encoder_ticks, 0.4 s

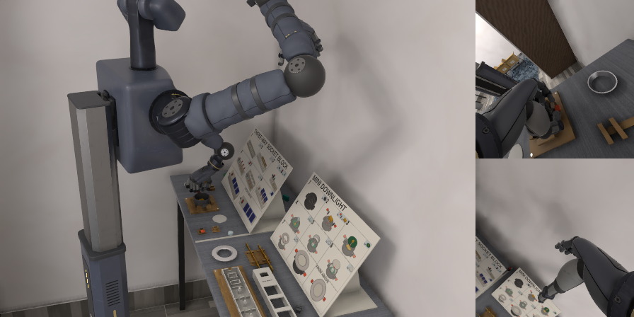R joints 126 43 -76 109 -94 97 -118, 475 -145 695, 15 1 -99, 99 6 15, 96, tips 15 -12 123, 21 106 124, 4 106 125, -13 107 122, -28 104 102. L joints 51 39 -94 75 81 -90 -152, 369 297 33, 0 5 -100, 97 -22 -1, 11, tips 18 -28 107, 17 -66 108, 7 -43 73, -10 -41 63, -21 -39 57. Torso joints 859. Base. Camera -387 -1243 1006, 47 77 -43, 86 -51 4
3477,2538,1187,3288,983,3152,708,96,15,-12,123,21,106,124,4,106,125,-13,107,122,-28,104,102,2625,2491,979,2905,2975,1026,321,11,18,-28,107,17,-66,108,7,-43,73,-10,-41,63,-21,-39,57,859,0,0,2048

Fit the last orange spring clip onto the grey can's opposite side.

3477,2539,1188,3288,983,3152,708,96,15,-12,123,21,106,124,4,106,125,-13,107,122,-28,104,102,2657,2530,997,2996,2994,977,365,11,18,-29,107,17,-66,108,7,-43,73,-10,-41,65,-22,-39,59,859,0,0,2048
